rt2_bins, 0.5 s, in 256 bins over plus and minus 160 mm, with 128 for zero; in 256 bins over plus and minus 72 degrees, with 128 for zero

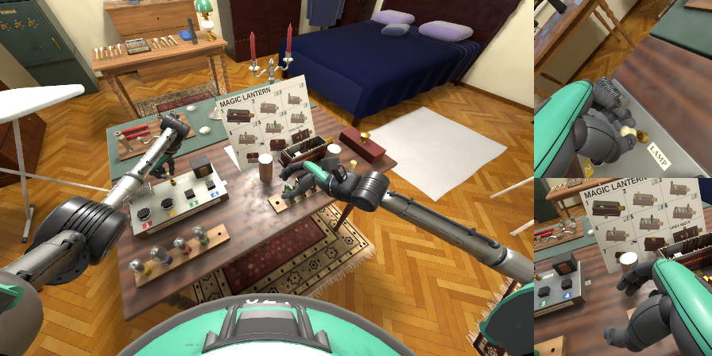R 401 -66 208, 1 74 -67, 100 -2 -1, 52, tips 15 13 124, 24 80 125, 6 80 125, -10 40 66, -21 39 60. L 535 352 109, 2 0 -100, 24 -97 1, 7, tips 15 -33 124, 24 -53 125, 6 -57 126, -10 -43 56, -22 -42 51. Base. Head 0 50. Camera 75 -21 642, 63 1 -78, 0 -100 -1

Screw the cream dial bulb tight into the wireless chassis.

0 128 128 128 128 128 128 116 128 128 128 128 128 128 128 128 128 128 128 128 128 128 128 128 128 126 127 129 128 255 128 128 128 128 128 128 128 128 128 128 128 128 128 128 128 128 128 128 128 128
